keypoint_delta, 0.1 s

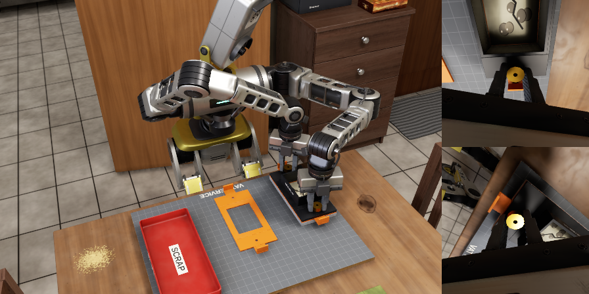R 164 910 1096, 0 100 0, 93 0 -37, 26. L 224 910 926, 0 100 0, 100 0 5, 26. Base. Camera 968, -3 60 80, 100 5 0

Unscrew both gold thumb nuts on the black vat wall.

R500500500523500481477500519 L500500500471501508528500492 B500500500
